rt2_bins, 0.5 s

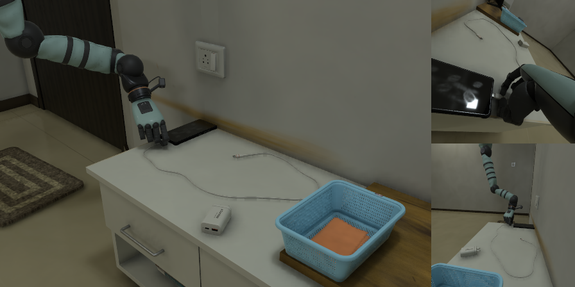R 306 -301 -1, 6 -6 -100, -32 -95 3, 0, tips 15 35 108, 21 54 110, 5 45 63, -12 43 56, -28 40 51. Base. Camera -383 -1260 568, 62 65 -44, 72 -70 -2

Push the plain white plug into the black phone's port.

0 134 129 128 130 128 128 255 128 128 128 128 128 128 128 128 128 128 128 128 128 128 128 128 128 128
